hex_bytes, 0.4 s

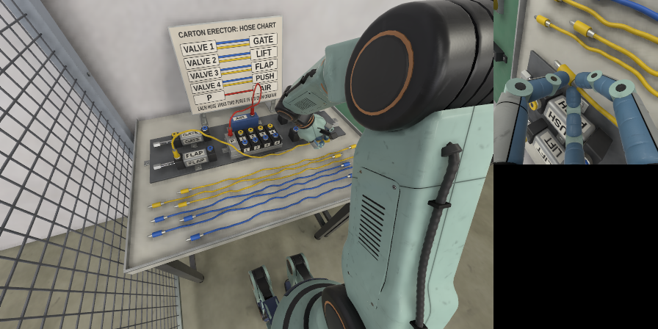R 283 489 486, 63 76 19, -75 65 -10, 9, tips 0 -17 147, 10 2 145, -10 2 145. Base. Head -17 53. Camera 553, 0 80 60, 100 0 0

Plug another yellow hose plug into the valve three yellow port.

6F476D4E03BD701A73FFF800800800800800800800800800800800800800800
